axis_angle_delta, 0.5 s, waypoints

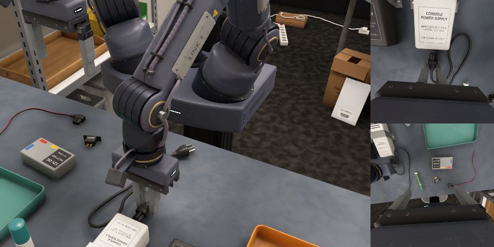R 445 -12 247, 0 0 -100, 0 -100 0, 110. L 501 198 29, 2 -1 -100, 2 -100 1, 18. Camera 882 498 584, -69 -40 -61, -50 86 1

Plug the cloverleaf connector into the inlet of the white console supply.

right position: 0.0 0.0 0.0; rotation: 0.48 -0.88 0.00 0.1
left position: 0.4 0.1 0.0; rotation: -0.07 0.15 0.99 0.4; gripper: 0.0
